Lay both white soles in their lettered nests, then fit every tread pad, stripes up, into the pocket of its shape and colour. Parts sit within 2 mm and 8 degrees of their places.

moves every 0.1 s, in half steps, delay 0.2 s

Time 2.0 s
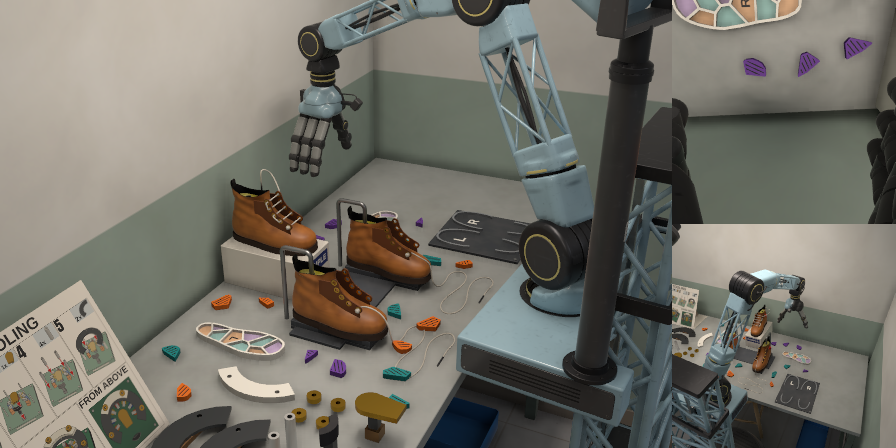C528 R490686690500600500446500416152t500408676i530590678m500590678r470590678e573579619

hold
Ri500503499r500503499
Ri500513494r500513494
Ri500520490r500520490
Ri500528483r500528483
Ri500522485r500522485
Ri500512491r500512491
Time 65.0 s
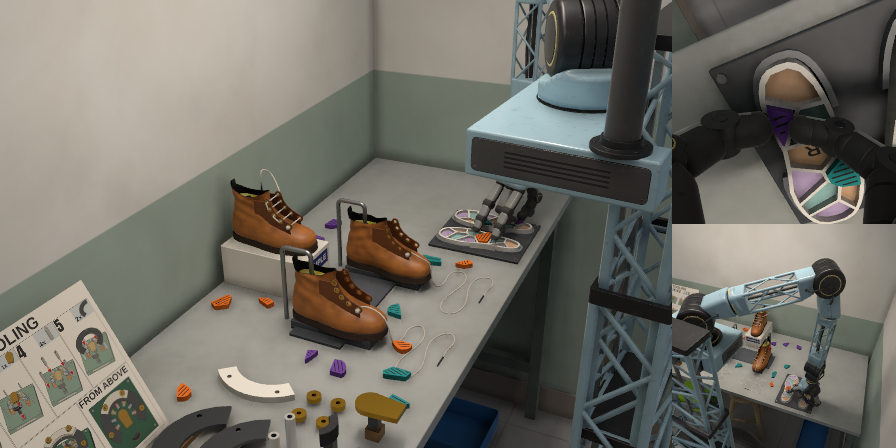C528 R610737692496600496422495437012t500479658i530612667m500514660r470612667e613552691

R499492498t500493500i500501499m500506500r500501499
R498484501500498500500t500492500i500506495m500510500r500506495
R494478501500496500500t500490501i500509493m500512500r500509493
R480474502500492500500t500492500i500509493m500511500r500509493
R450480505500480500500t500495500i500507495r500507495
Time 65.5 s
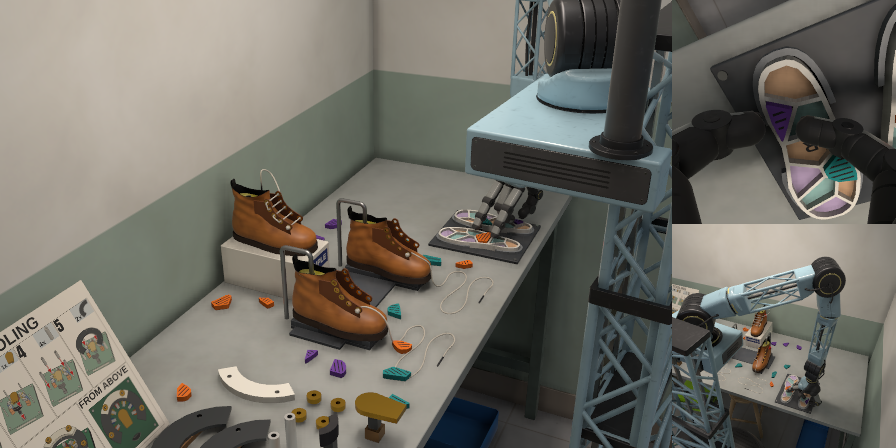C528 R609734692496600497423495436029t500471658i530617663m500523661r470617663e613549690

R420488508500466500500t500499500i500505497
R394494511500456500500t500500499r500502498
R379496512500450500500t500501500
R372498512500448500500r500503497
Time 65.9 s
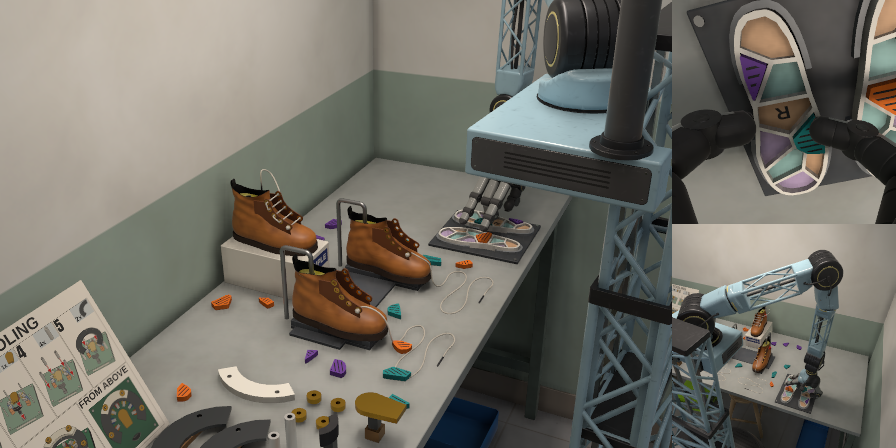C528 R594731693497600496439495421040t500467658i530624657m500530661r470623659e603546689

R372500512500448500500i500501499e431508495
R374500512500448500500
R373500513500448500500
R373500513500448500500i500502498
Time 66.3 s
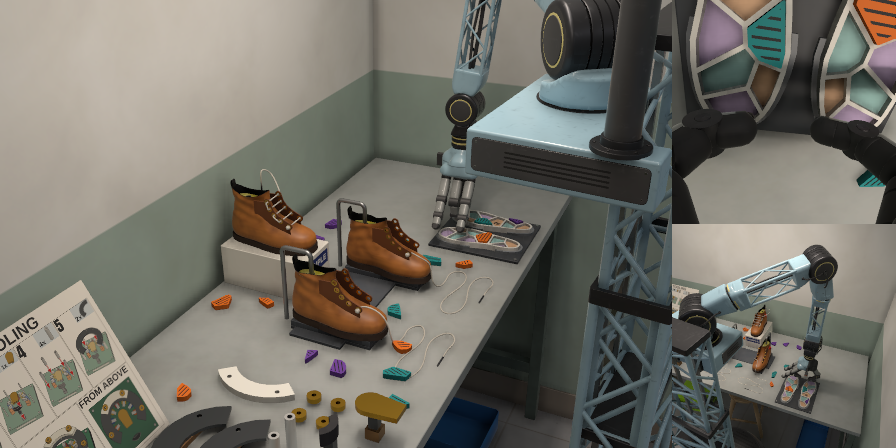C528 R568731696499600495473495404039t500467658i530623658m500530661r470622659e589548688

R374500512501448502500
R373500513501446502500
R373500511501446502500
R374500512500448500500
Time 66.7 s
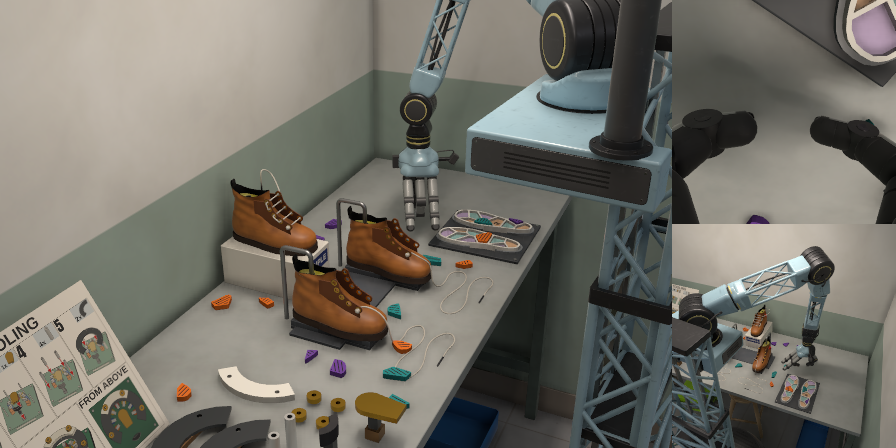C528 R541731699501600495512495401039t500468658i530623659m500530661r470622659e582554689

R374504512500448500500
R372512512501448502500
R376522511501450502500
R387526510501454502500
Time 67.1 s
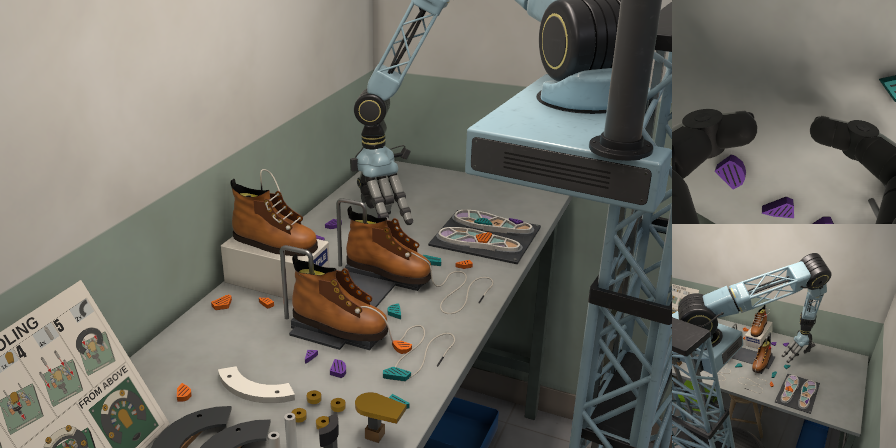C528 R515732701503600495549494413039t500468658i530623659m500530661r470622659e573565689

R405526509501462502500
R438522507501474502500
R468516504503486501500i500503497
R489508501
